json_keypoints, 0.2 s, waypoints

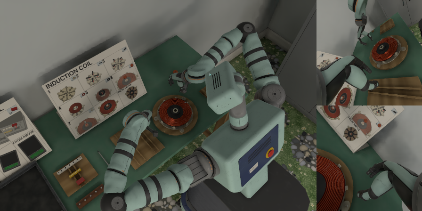R 521 -41 829, 0 0 -100, 100 7 0, 49, tips 13 8 105, 20 70 105, 5 70 105. L 428 214 878, -1 0 -100, -57 82 0, 15, tips 13 -20 105, 12 -59 105, 6 -37 62. Base. Camera -51 561 1960, 41 -35 -84, -65 -76 0
{"right": {"points": [521.0, -41.1, 949.3, 486.1, -43.4, 829.4, 555.1, -38.6, 829.2], "thumb": [13.2, 8.2, 104.6], "index": [19.7, 69.8, 105.1], "middle": [5.1, 70.2, 104.8]}, "left": {"points": [428.6, 214.0, 997.6, 417.7, 228.0, 877.6, 437.6, 199.1, 877.5], "thumb": [12.8, -20.1, 104.5], "index": [12.3, -59.1, 105.1], "middle": [5.6, -36.6, 62.2]}, "base": [0.0, 0.0, 0.000]}

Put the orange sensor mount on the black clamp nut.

{"right": {"points": [559.4, -79.0, 948.6, 524.9, -81.5, 828.6, 594.0, -76.8, 828.6], "thumb": [12.2, 8.2, 104.6], "index": [19.9, 70.7, 105.3], "middle": [5.1, 70.0, 104.8]}, "left": {"points": [428.3, 214.0, 997.5, 417.4, 228.2, 877.6, 437.3, 199.3, 877.5], "thumb": [12.9, -20.1, 104.6], "index": [12.3, -59.5, 105.5], "middle": [5.6, -36.6, 61.7]}, "base": [0.0, 0.2, 0.000]}
